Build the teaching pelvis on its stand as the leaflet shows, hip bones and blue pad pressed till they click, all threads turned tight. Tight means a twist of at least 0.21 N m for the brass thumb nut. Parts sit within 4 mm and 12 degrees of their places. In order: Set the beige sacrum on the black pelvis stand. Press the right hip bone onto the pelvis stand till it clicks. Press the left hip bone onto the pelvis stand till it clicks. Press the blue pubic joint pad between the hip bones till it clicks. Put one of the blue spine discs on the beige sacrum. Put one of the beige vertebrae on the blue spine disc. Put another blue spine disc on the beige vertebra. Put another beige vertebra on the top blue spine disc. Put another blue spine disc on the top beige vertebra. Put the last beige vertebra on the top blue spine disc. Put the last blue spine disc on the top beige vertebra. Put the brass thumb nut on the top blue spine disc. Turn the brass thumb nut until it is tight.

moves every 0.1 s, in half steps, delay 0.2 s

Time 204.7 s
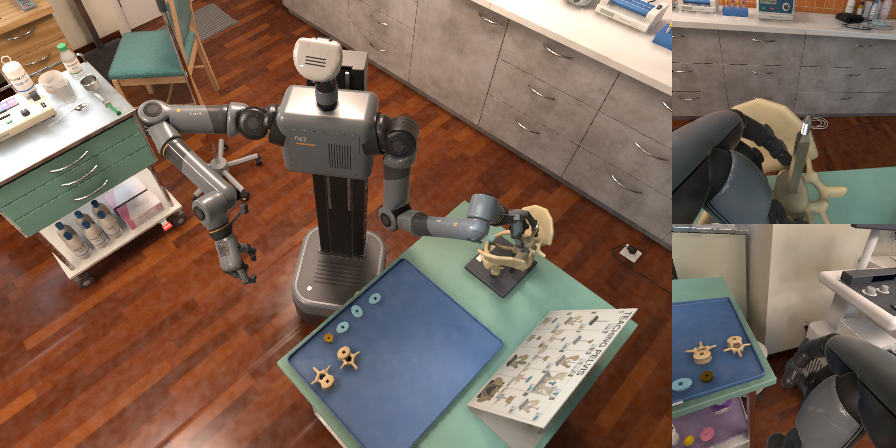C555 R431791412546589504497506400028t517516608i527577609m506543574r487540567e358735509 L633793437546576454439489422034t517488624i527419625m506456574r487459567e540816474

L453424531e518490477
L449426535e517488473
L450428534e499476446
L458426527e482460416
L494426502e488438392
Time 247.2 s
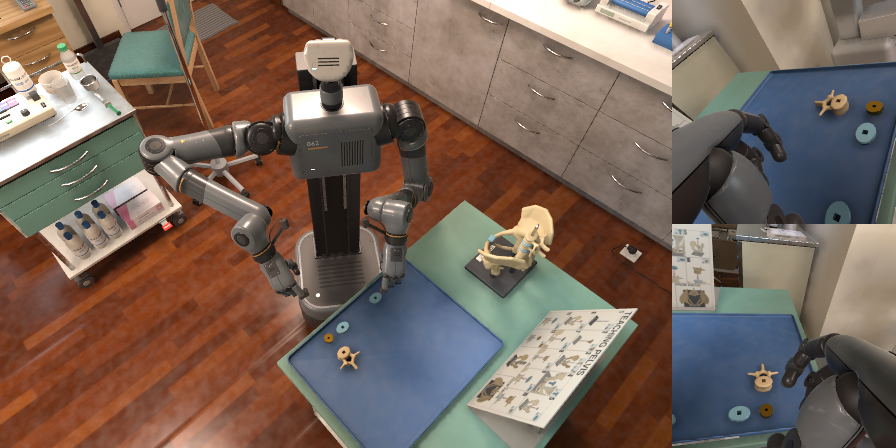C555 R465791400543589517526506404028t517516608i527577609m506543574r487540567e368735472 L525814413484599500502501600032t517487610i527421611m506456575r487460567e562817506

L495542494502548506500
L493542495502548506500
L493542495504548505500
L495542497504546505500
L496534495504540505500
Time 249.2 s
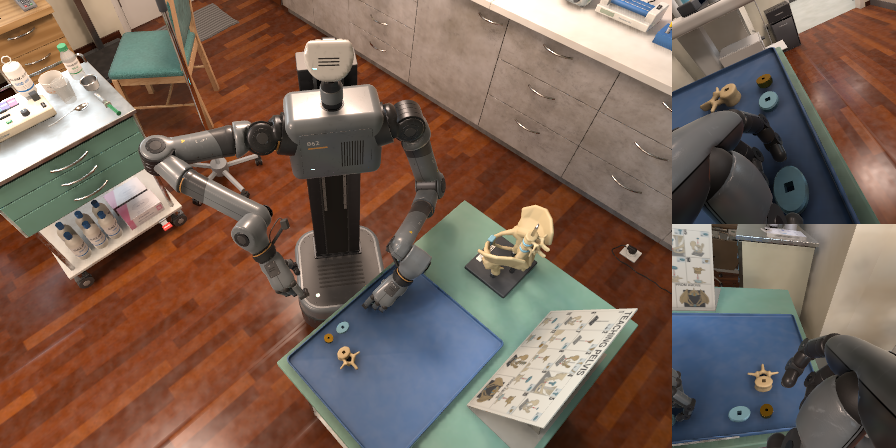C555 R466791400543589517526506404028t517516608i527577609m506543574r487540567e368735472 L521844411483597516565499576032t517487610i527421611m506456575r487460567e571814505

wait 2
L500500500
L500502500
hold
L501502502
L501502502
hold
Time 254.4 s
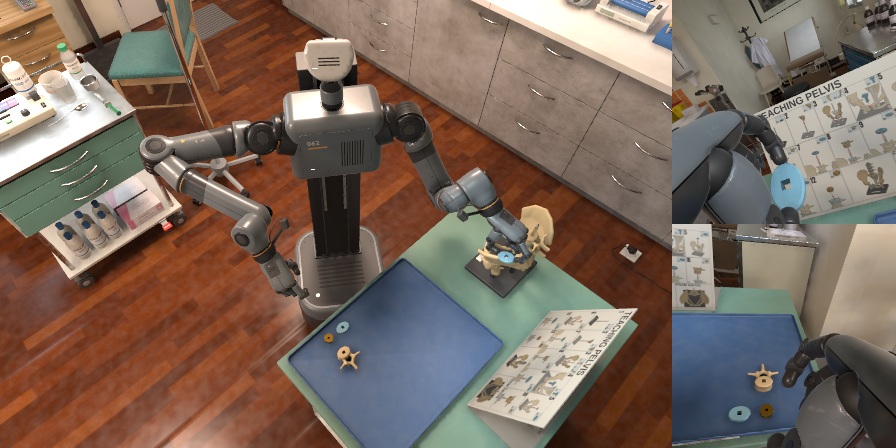C555 R466791400543589517526506404028t517516608i527577609m506543574r487540567e368735472 L610770410512593466414527544025t517482608i527425609m506455563r487458557e579806489

L546488545493454511500e508492488
L546488545493452511500e511490488
L547486544493454511500t502495499r500499499e490492469
L546488542493454514500e456494441
L538492539495452512500e437492425
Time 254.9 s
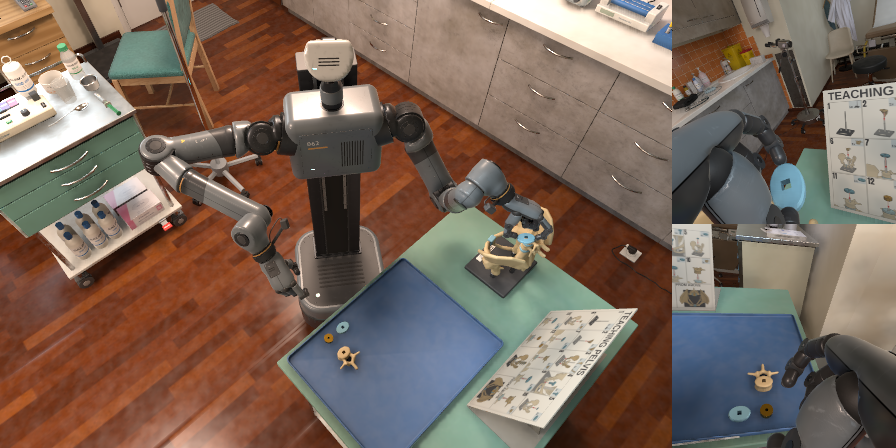C555 R466791400543589517526506404028t517516608i527577609m506543574r487540567e368735472 L623766422517592464402518502025t517482608i527425609m506455563r486458557e579804484

L530498532499454511500e440484428
L521504525502454512500e448478434
L515508518503452513500e453472440
L512512514505454512500e458470447
L510512512505454512500e463466450
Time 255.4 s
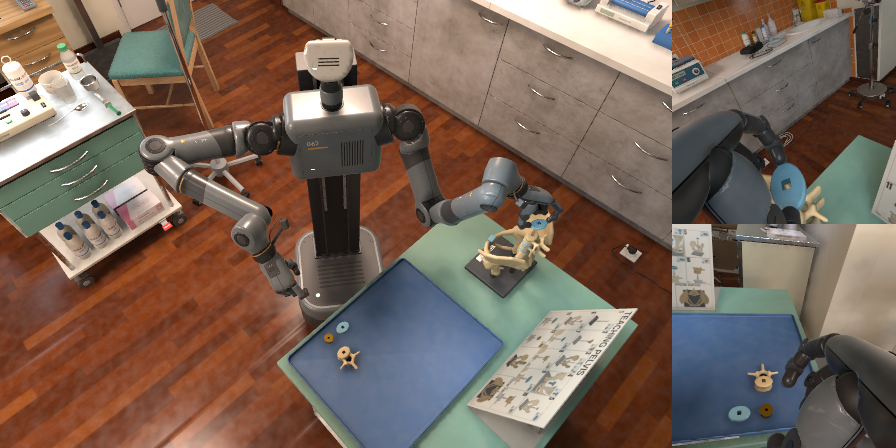C555 R465791400543589517526506404028t517516608i527577609m506543574r487540567e368735472 L631766431519593470409505459025t518482608i527425609m506455563r486457556e565800466

L509512511506454513500e469464453
L508510509505458512500e474462459
L506508508505466509500e482470469
L505506506504476507500e488478479
L503504503503488503500e494488490
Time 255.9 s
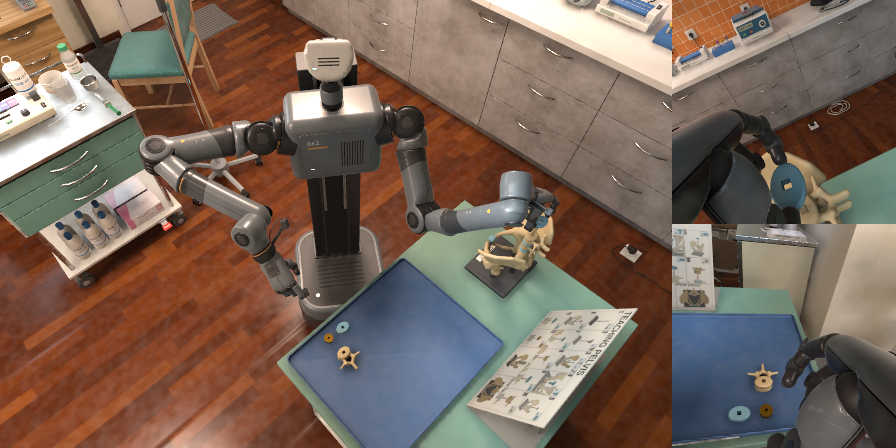C555 R465791400543589517526506404028t517516608i527577609m506543574r487540567e368735472 L633770435518596480432498427025t518482608i527425609m506455563r486457556e557791455

hold
hold
hold
L501508504497502500500
L502516506496502501500e482506500
L501522504496502501500e475504498
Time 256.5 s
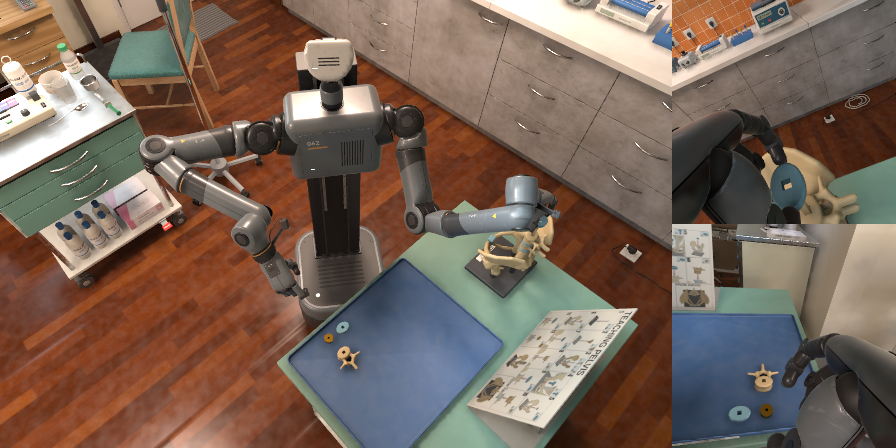C555 R465791400543589517526506404028t517516608i527577609m506543574r487540567e368735472 L633770435517597482436497423025t518482608i527425609m506455563r486457556e556790454

L500524503e477504501
L498526501e482508507
L500524500
L500528500
L501530502
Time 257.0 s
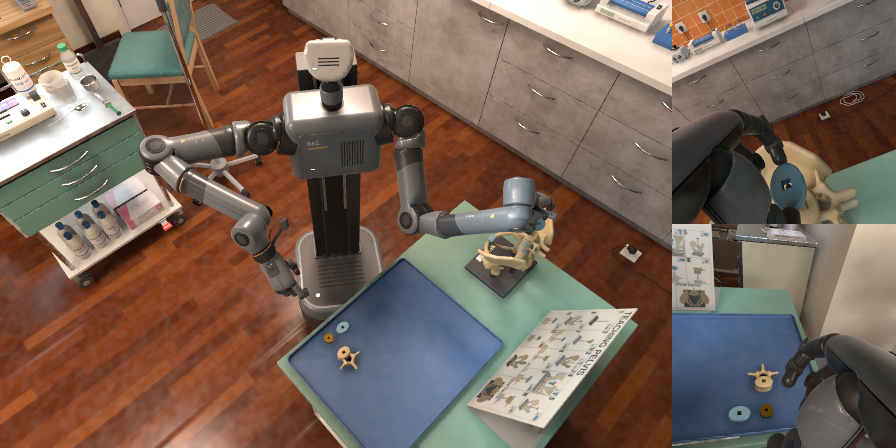C555 R465791400543589517526506404028t517516608i527577609m506543574r487540567e368735472 L633777436516597480435495424025t518482608i527425609m506455563r486457556e550791454

L500532500
L500532500
L501530502
L501522502e502516514
L501512502e505512512
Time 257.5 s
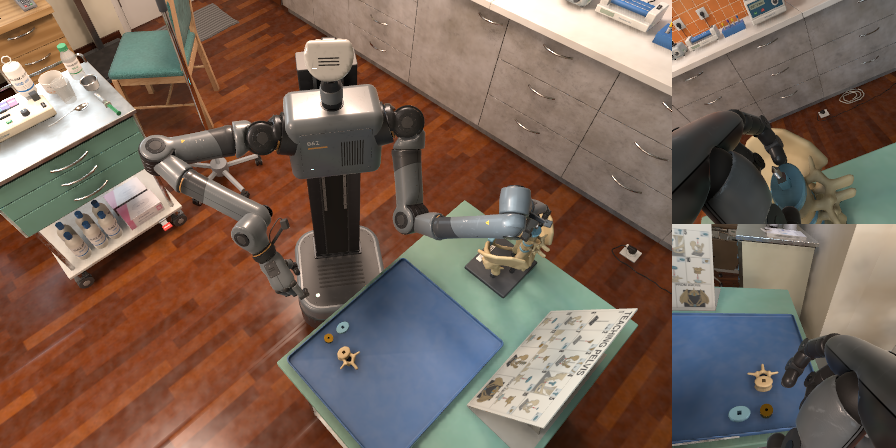C555 R465791400543589517526506404028t517516608i527577609m506543574r487540567e368735472 L634785436516597480435495424025t518482608i526426609m506455563r486457556e547795458

L501504502e504506505
hold
hold
Lt500495499
Lt500497501i500501504
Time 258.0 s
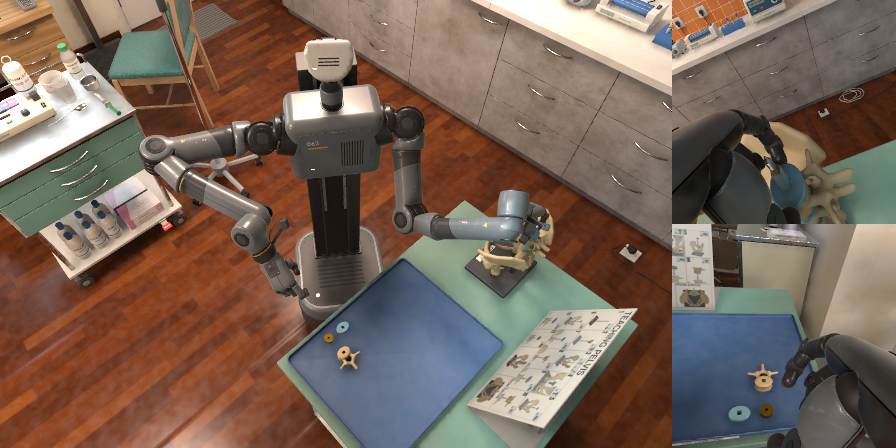C555 R465791400543589517526506404028t517516608i527577609m506543574r487540567e368735472 L634787436517596480435495424025t518482608i526426609m506455563r486457556e548797459

Lt500505511i501490513m500501503r500501502
Lt500517515i502477515m500500506r500501505
Lt499527512i502472509m500501510r500501505
Lt500525504m500500509r500502507
Lr500502507
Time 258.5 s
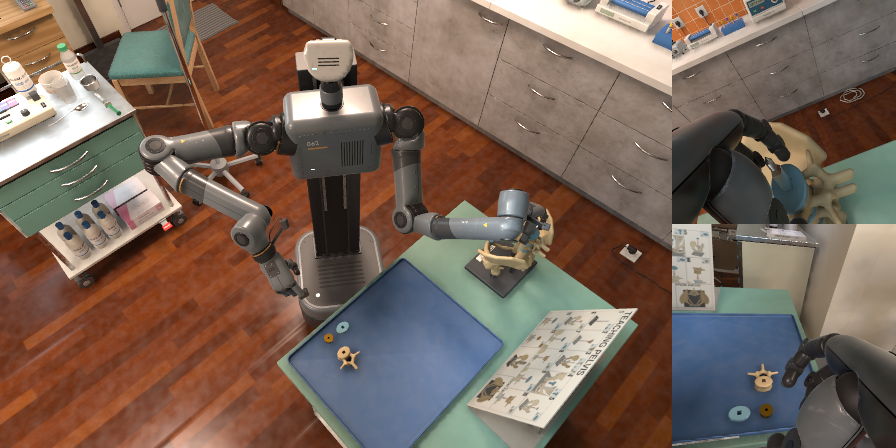C555 R466791400543589517526506404028t517516608i527577609m506543574r487540567e368735472 L634787436517596480435495424053t517498623i528403625m506456569r487458560e548797459

Lr500501505
hold
hold
L491476511500502500500t500491502i500502501
L483450517499506498500t499486502i499508501
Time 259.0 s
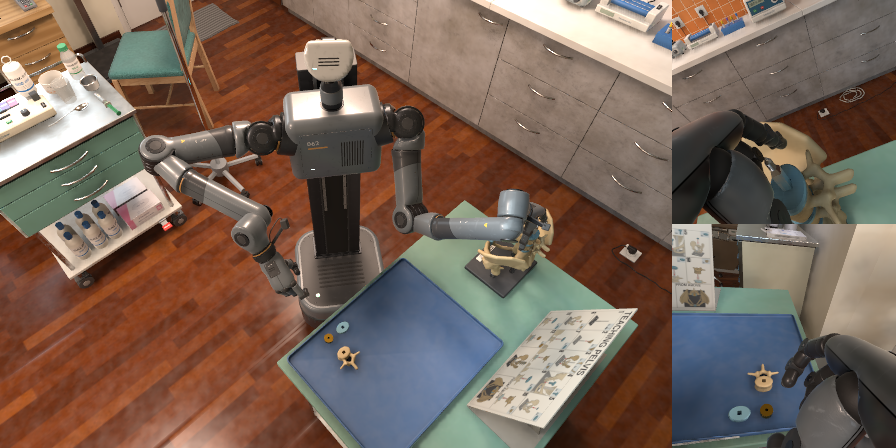C555 R466791400543589517526506404028t517516608i527577609m506543574r487540567e368735472 L634787436517597480435495424071t517513622i529395624m506456575r487460567e548797459

L499428498497516497500t500483501i499511501
L522416474498530494500t500488500i499512500
L536410459496538493500t500490500i499511500
L540410454495538494500i499511500
L540410454494538492500t500491500i500504500
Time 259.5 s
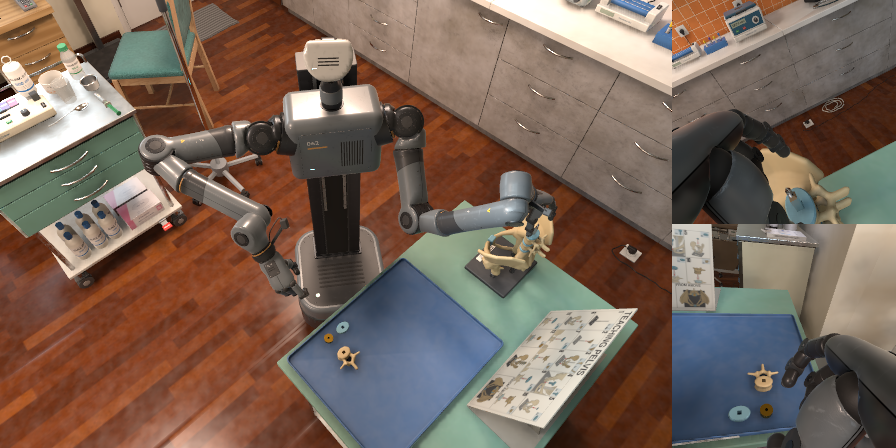C555 R465791400543589517526506404028t517516608i527577609m506543574r487540567e368735472 L636768433516595475421497439044t517493624i527410625m506456575r487460567e555789453

L538410455494538492500t501481498i499513499m500500497r500500498
L538408455494540492500t500500499i500503500m500501500r500501500e520418462
L538410455494540492500t500493499i499512499m500500499r500500499e504402458
L534410451494542492500t499510500i500496500m500500501r500500501e507406468
L522418448495544491500t500506501
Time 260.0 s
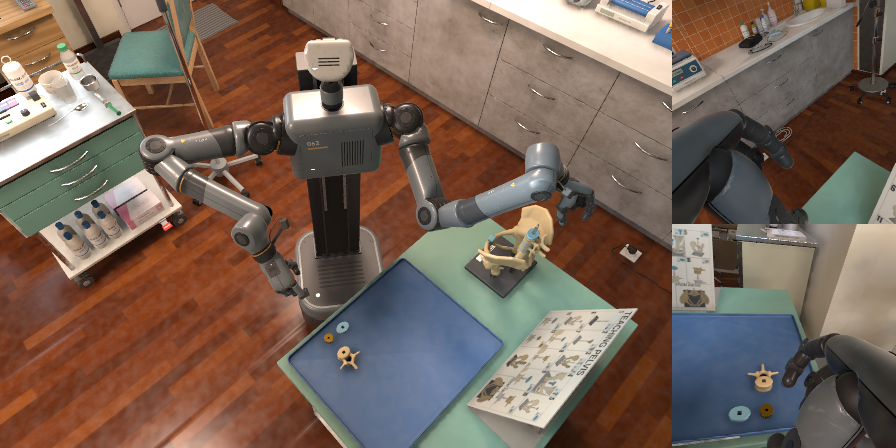C555 R466791400543589517526506404028t517516608i527577609m506543574r487540567e368735472 L647743420511593465404500471027t517483623i526422625m506457574r487460566e563767443

L498434442497546490500m500500501
L472454435497548490500
L448468431498550488500t500501500
L435478429499550490500
L434482430501548492500
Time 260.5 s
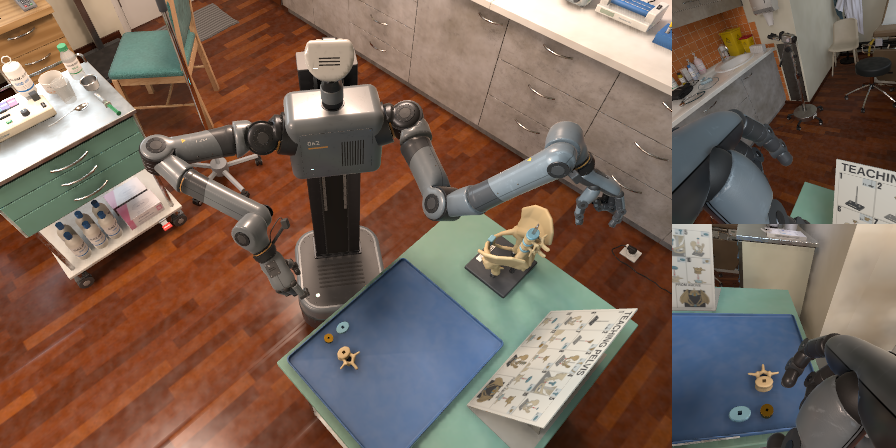C555 R466791400543589517526506404028t517516608i527577609m506543574r487540567e368735472 L643727404503592461401509515035t517489624i527418625m506456575r487460567e563753439

L434484433501548492500
L431488433501548492500
L425494435501548492500
L415508446502542493500e472512497
L407524455502538496500e460526499
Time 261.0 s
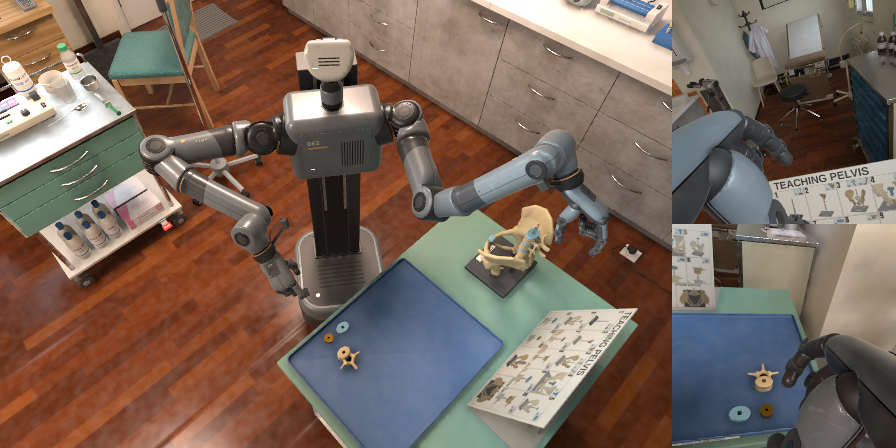C555 R466791400543589517526506404028t517516608i527577609m506543574r487540567e368735472 L624723385494593463419517556035t517489624i527418625m506456575r487460567e555750437

L408536462503532497500
L408540468503530497500
L408542470503530497500
L406542469504528499500e459536511
L406542469506528498500e480546514
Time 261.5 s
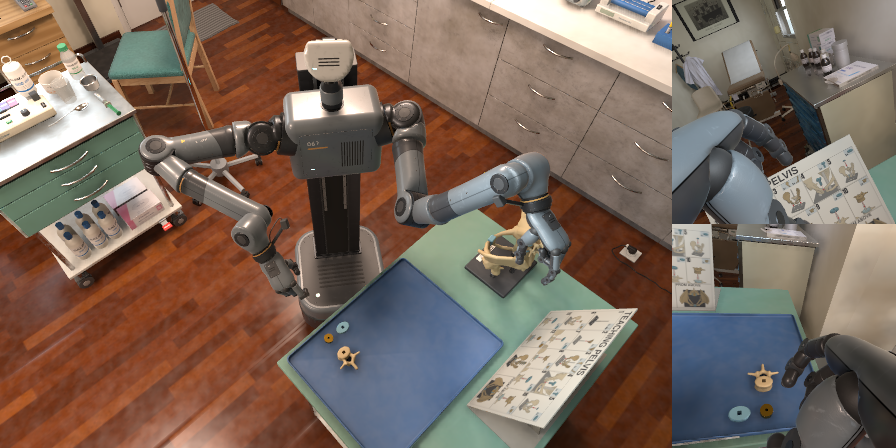C555 R466791400543589517526506404028t517516608i527577609m506543574r487540567e368735472 L598732375487594469441518579035t517489624i527418625m506456575r487460567e542759438

L406542469505528496500e498556517
L408544470503528497500e508556519
L406544469504530499500e510548518
L408546470504530499500e507540518
L407550473504528499500e511540519
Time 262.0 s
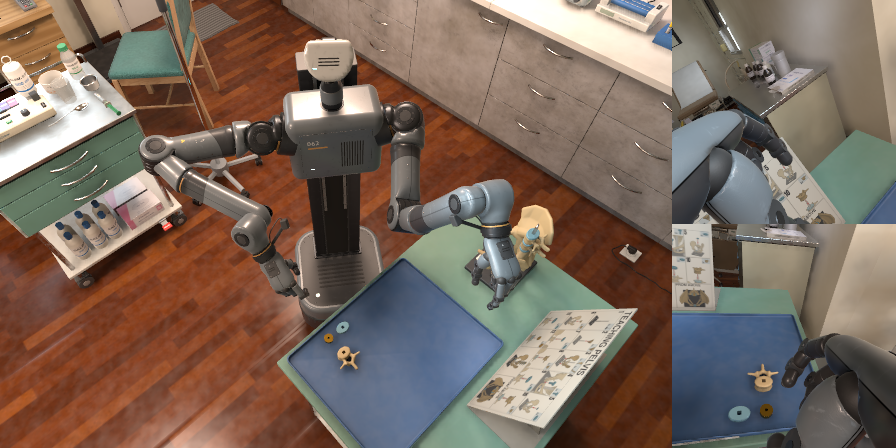C555 R466791400543589517526506404028t517516608i527577609m506543574r487540567e368735472 L572744366483596477465516592035t517489624i527418625m506456575r487460567e541772442

L412556479504526499500e519544523
L420566486506524501500e526548525
L428576495506522501500e531552531
L430584501506520501500e538554536
L433586504505520503500e542548538
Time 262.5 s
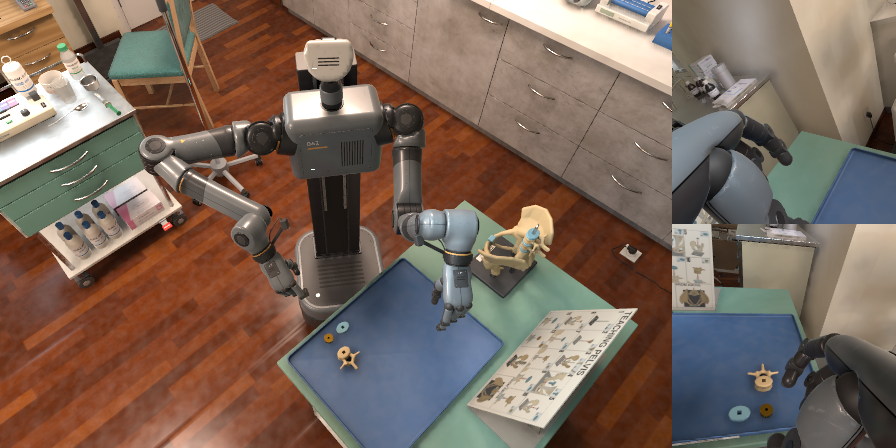C555 R465791400543589517526506404028t517516608i527577609m506543574r487540567e368735472 L549761361481597486488511599035t517489624i527418625m506456575r487460567e546785449

L434586505505520503500e544540537
L437586506507518502500e547532534
L437586506507518502500e548522530
L436586504505518503500e533518524
L434588505505520503500e512518521
